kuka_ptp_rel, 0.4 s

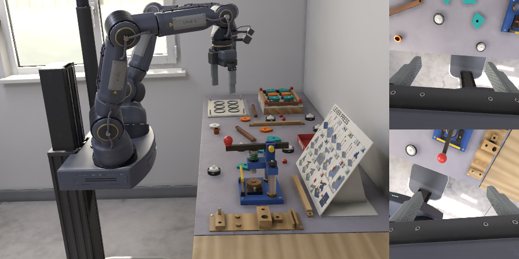R joints -16 19 5 75 -20 93 -6, 463 -174 433, 0 0 -100, 45 -89 0, 110. L joints -12 23 0 71 -20 91 12, 497 218 411, 0 0 -100, 0 -100 0, 110. Torso joints 579. Base. Camera 452 -1519 772, -6 94 -34, 100 5 -5

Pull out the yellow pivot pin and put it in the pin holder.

R: PTP_REL {A1 -0.01, A2 -0.10, A3 0.00, A4 0.10, A5 0.01, A6 -0.02, A7 0.01}
L: PTP_REL {A1 -0.03, A2 -0.09, A3 0.01, A4 0.10, A5 -0.01, A6 -0.01, A7 0.04}
SET_base({forward 22.1, left -2.7, turn_left 0.86})
